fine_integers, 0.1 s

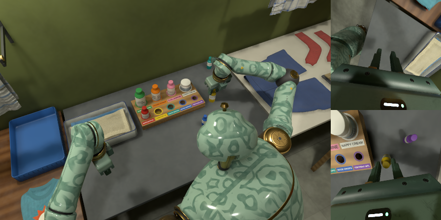R 541 -324 76, 20 -6 -98, -21 -98 1, 29. L 480 285 191, 1 0 -100, 100 -6 1, 25. Base. Camera 63 326 967, 48 -36 -80, -64 -77 -4
54089,-32426,7568,30730,-3223,3167,2901,48027,28522,19088,22866,21471,76,2532,0,0,0

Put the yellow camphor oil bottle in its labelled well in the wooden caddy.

54099,-32525,7500,30747,-3227,3123,2501,48032,28522,19086,22865,21471,72,2532,11,-20,3
